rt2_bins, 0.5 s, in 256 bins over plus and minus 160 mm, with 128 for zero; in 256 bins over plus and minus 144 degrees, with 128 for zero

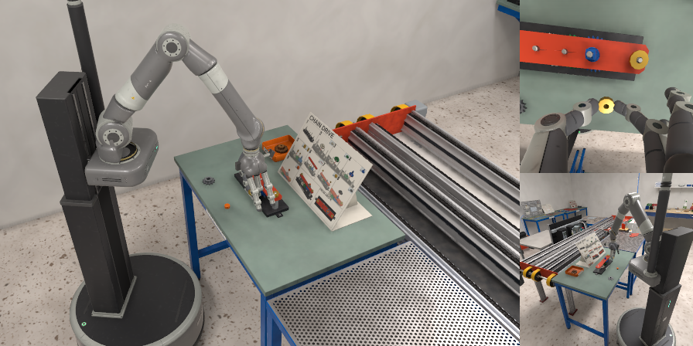R 539 40 104, 0 0 -100, 58 -81 0, 22, tips 0 -24 175, 30 103 173, 0 21 178, -30 106 171. Base. Camera 704 -1501 1352, -7 80 -60, 100 9 0

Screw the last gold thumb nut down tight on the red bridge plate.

0 122 154 149 128 128 172 243 128 128 128 128 124 129 128 128 128 128 119 132 128 128 128
